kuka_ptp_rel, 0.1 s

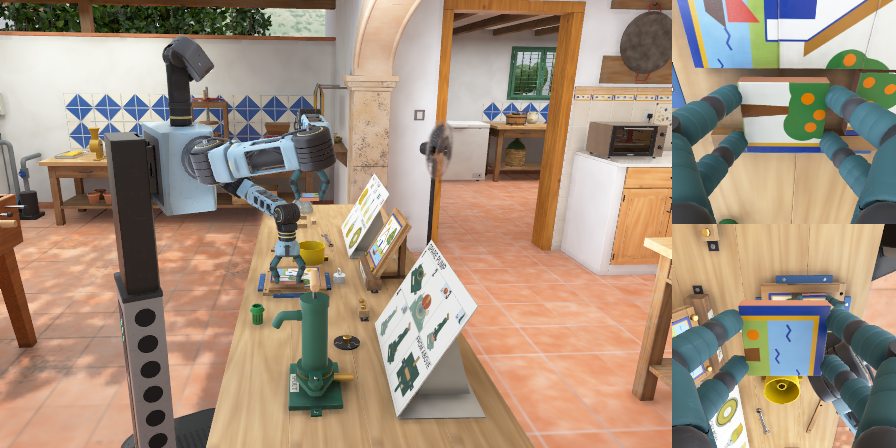R joints 104 50 -88 120 -76 96 96, 388 -150 356, 0 0 -100, -91 42 0, 52, tips 19 -34 131, 19 35 131, -19 34 131, -19 -34 131. L joints 52 12 -89 90 -126 81 55, 361 -38 46, -2 -5 -100, 91 -41 0, 52, tips 18 34 131, 19 -35 131, -19 -34 131, -19 34 131. Torso joints 799. Base. Camera -265 -1492 706, 47 84 -29, 88 -48 1

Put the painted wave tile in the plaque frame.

R: GRIP(37.6)
L: PTP_REL {A1 -0.33, A2 0.55, A3 0.13, A4 0.19, A5 0.00, A6 -0.91, A7 -0.40}
L: GRIP(37.2)
